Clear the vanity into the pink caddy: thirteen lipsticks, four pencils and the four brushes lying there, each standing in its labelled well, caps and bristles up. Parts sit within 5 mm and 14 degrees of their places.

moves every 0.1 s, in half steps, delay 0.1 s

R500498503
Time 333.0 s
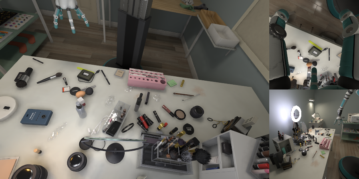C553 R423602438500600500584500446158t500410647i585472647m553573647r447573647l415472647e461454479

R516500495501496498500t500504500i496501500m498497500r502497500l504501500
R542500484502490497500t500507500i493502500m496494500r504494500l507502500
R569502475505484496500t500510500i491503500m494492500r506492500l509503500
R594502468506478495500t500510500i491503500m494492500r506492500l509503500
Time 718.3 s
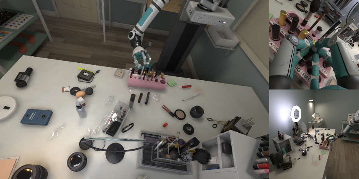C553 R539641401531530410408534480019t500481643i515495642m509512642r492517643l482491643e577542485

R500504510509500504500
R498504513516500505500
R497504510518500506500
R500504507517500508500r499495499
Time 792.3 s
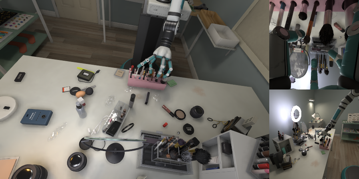C553 R553623371484576437554453430077t500454646i611464630m527537647r473538647l387464629e566489465

R499500502
hold
hold
R503498502
R506498505
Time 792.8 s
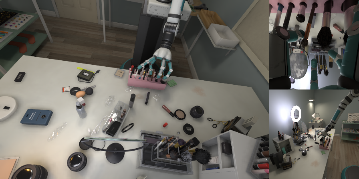C553 R553624371484576437554453430077t500454646i611464630m527537647r473538647l387464629e566490464

R511496506
R511498506
R509498504
R508498503
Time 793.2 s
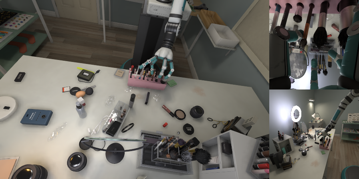C553 R555624371484576437554453430077t500454646i611464630m527537647r473538647l387464629e567490464

R508498503
R506498505
R505498504
R505498504
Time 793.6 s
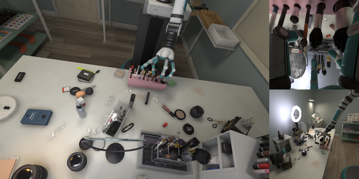C553 R557624372484576437554453430077t500454646i611464630m527537647r473538647l387464629e568490465

hold
hold
R493498500
R486498499
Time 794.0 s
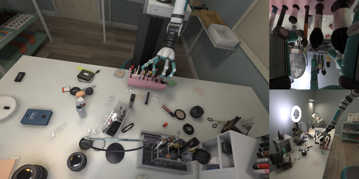C553 R558624372484576437554453430077t500454646i611464630m527537647r473538647l387464629e568490465

R480496500
R477492500
R479484504
R484476508
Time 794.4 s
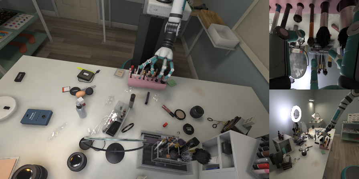C553 R555624371484576437554453430077t500454646i611464630m527537647r473538647l387464629e567489465

R486466512
R488458516
R492466514
hold
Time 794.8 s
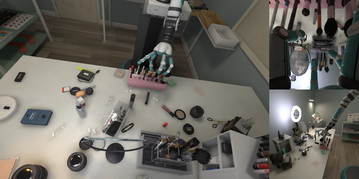C553 R552617374484576437554453430077t500454646i611464630m527537647r473538647l387464629e565485470

hold
hold
hold
hold
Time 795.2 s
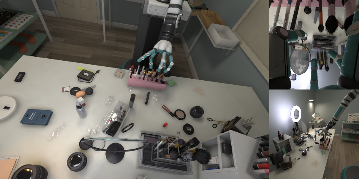C553 R551615374484576437554453430077t500454646i611464630m527537647r473538647l387464629e565484471

R502474507
R509454512498502499500
R526454519498508496500
R539468524496518489500
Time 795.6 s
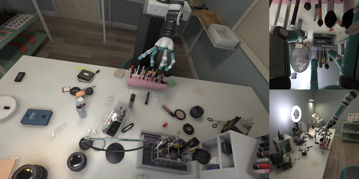C553 R553609376484576437553452429077t500454646i611464630m527537647r473538647l387464629e567479477

R542482527492540477500
R540492530490562467500
R534498538490574463500
R529500544492578461500
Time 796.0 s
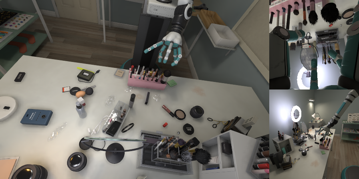C553 R562606381477576438523443421077t500454646i611464630m527537647r473538647l387464629e572477481

R524498551490578460500
R522496554490580460500
R523492552491580458500
R524490551491578458500
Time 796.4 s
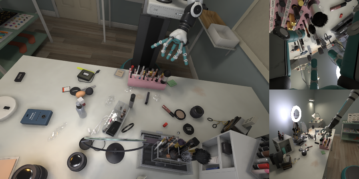C553 R568606393466581452450441436077t500454646i611464630m527537647r473538647l387463629e577474486

R527488550492578461500
R530488550493576462500
R529490542494562468500
R523492532496546475500
